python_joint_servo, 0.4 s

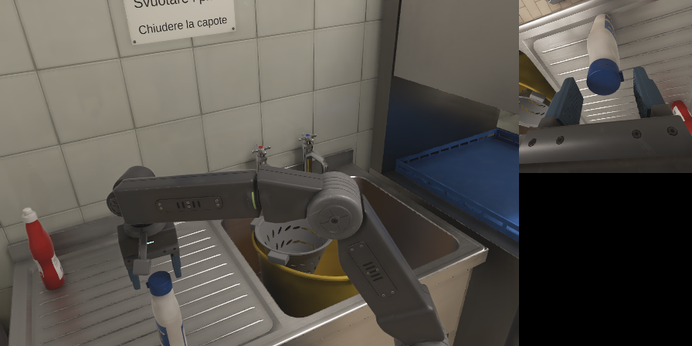R joints -57 24 72 2 85 61, 294 375 523, -3 0 -100, 7 100 0, 64. Camera -319 418 1038, 81 -35 -48, -42 -91 -5
arm.servo_j([-0.996, 0.422, 1.257, 0.029, 1.479, 1.065])
arm.gripper.move(0.064)

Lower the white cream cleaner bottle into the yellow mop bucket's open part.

arm.servo_j([-0.997, 0.426, 1.320, 0.029, 1.412, 1.064])
arm.gripper.move(0.060)
